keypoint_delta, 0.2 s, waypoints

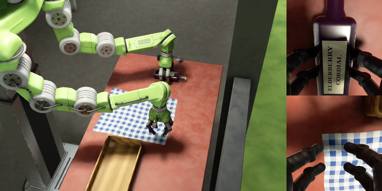R 17 1383 1120, 0 100 0, -96 0 27, 30, tips 18 -23 147, 18 23 146, -18 23 146, -18 -23 147. L 65 1441 1547, 0 100 0, -28 0 -96, 48, tips 18 31 146, 18 -32 146, -18 -32 146, -18 32 146. Base. Camera 2241, -3 72 70, 100 4 0

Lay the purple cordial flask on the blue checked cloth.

R500500500496500501504500499t500500500i500501500m500501500r500499500 L500499499504500514496500487t500478493i500536486m500536486r500464486 B500501500
